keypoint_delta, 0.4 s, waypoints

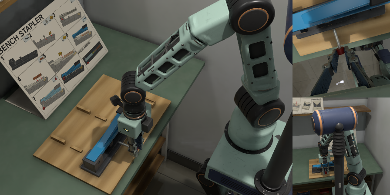R -31 990 674, 1 100 1, 48 -1 88, 20. Camera 1909, 0 74 67, 100 0 0

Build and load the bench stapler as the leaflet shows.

R451501420509500515490501480
